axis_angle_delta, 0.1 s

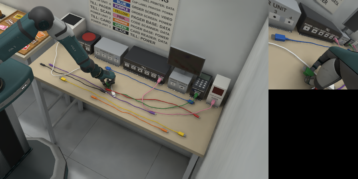R 391 471 865, -6 6 -100, 69 72 0, 5, tips 15 33 124, 16 61 125, 7 44 69. Base. Camera 980 -459 2039, -28 61 -74, 88 47 6

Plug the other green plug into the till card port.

position: 0.0 -0.1 -0.1; rotation: 0.46 0.39 -0.80 12.2; gripper: 0.0; thumb: 0.0 0.5 -0.1; index: 0.1 -0.4 -0.1; middle: 0.0 0.0 0.0
base: 0.0 0.0 0.0
